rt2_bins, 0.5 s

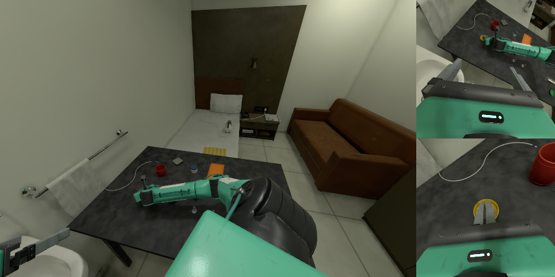R 739 -361 33, 78 -25 -57, -32 -95 -2, 3. L 531 -7 392, 36 -66 -66, -81 -58 13, 110. Base. Camera 100 -78 775, 42 -73 -53, -87 -50 0

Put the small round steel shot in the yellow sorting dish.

0 128 128 119 128 128 128 242 128 128 128 128 128 128 0 128 128 128
